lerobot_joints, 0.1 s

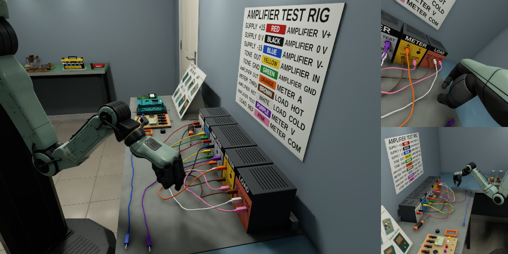R joints -13 11 121 -9 -84 9, 632 114 120, 22 1 -98, 98 3 22, 7, tips 20 38 149, 21 75 150, 8 52 89, -13 49 79. Torso joints 571. Base. Camera 944 -334 576, -44 78 -44, 87 49 1
{"j1.pos": -13.1, "j2.pos": 11.1, "j3.pos": 121.5, "j4.pos": -8.5, "j5.pos": -83.6, "j6.pos": 8.6, "grip.pos": 6, "thumb_x.pos": 19.6, "thumb_y.pos": 37.5, "thumb_z.pos": 148.9, "index_x.pos": 21.0, "index_y.pos": 75.2, "index_z.pos": 150.0, "middle_x.pos": 7.9, "middle_y.pos": 52.4, "middle_z.pos": 89.1, "ring_x.pos": -13.2, "ring_y.pos": 48.7, "ring_z.pos": 79.4, "t1.pos": 571.4, "forward.pos": 0.0, "left.pos": 0.0, "turn_left.pos": 0.0}

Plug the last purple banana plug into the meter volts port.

{"j1.pos": -10.2, "j2.pos": 10.2, "j3.pos": 121.8, "j4.pos": -7.0, "j5.pos": -82.8, "j6.pos": -2.6, "grip.pos": 6, "thumb_x.pos": 19.4, "thumb_y.pos": 37.0, "thumb_z.pos": 148.6, "index_x.pos": 20.9, "index_y.pos": 75.0, "index_z.pos": 150.0, "middle_x.pos": 7.9, "middle_y.pos": 52.5, "middle_z.pos": 89.2, "ring_x.pos": -13.2, "ring_y.pos": 48.7, "ring_z.pos": 79.5, "t1.pos": 571.4, "forward.pos": 0.2, "left.pos": 0.0, "turn_left.pos": 0.0}
